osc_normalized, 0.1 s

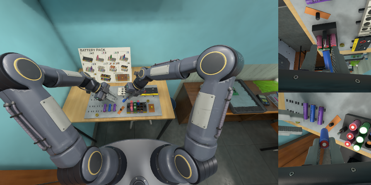R 426 65 163, -7 53 -84, 22 -82 -53, 17. L 432 157 142, -8 -62 -78, 97 -23 9, 28. Base. Camera 46 -1 742, 58 -2 -81, -3 -100 0

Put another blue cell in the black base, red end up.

[-0.008, -0.076, -0.007, -0.133, -0.058, 0.140, 1.00, -0.008, 0.035, -0.051, 0.078, -0.078, -0.193, 0.50, 0.000, 0.000, 0.000]
